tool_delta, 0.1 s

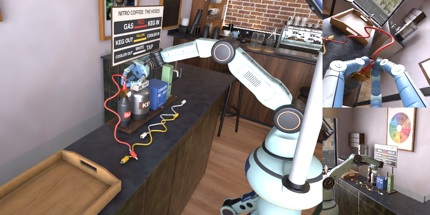R -131 394 971, -58 30 -76, -82 -16 55, 7, tips 0 -24 145, 5 0 147, -5 2 147. Base. Camera 1538, 4 46 89, 100 -9 0

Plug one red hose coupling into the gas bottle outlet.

R501501500500500500516t500512493i478490482m522488481 B500500500
